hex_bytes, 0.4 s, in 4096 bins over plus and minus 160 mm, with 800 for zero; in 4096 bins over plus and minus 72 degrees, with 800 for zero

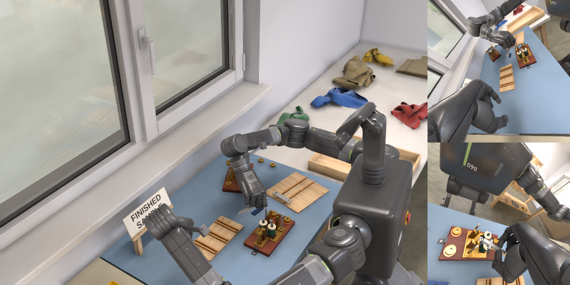R 107 1046 1209, 2 100 -2, 50 -3 -87, 0, tips 18 36 106, 19 55 107, 7 45 65, -10 42 57, -22 41 53. L -114 975 954, 0 100 1, -25 1 -97, 17, tips 15 -24 124, 15 -69 126, 7 -43 74, -10 -40 66, -21 -40 59. Base. Camera 1167, -2 54 84, 100 4 0

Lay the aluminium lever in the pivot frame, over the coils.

91F91E8347F980F63AFFF800800800800800800800800800800800800800800800800800800800800800D2C800800800800800800800800800800800800800800800800800800
